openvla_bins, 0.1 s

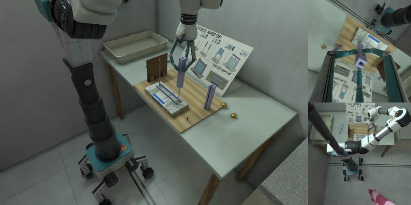R 127 -157 792, 0 70 71, -57 -58 58, 22, tips 0 -15 199, 16 9 199, -17 9 200. Base. Camera 1530, -2 -73 -69

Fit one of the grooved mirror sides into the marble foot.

128 139 139 128 128 128 9 128 129 128 127 128 127 130 127 127 128 128 128
